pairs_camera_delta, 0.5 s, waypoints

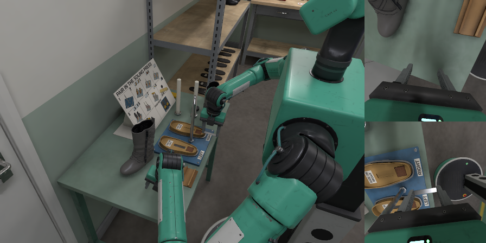R 138 52 1232, -4 77 64, 93 26 -25, 59. L -102 268 984, -29 61 73, 89 45 -2, 67. Base. Camera 906, 4 -78 -63

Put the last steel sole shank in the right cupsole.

R: position x=-51 y=-68 z=+58 rotation rx=-0.2 ry=-0.3 rz=-0.3 grip=-10 | L: position x=+0 y=+0 z=+0 | base forward=+0 left=+0 turn_left=+0.0
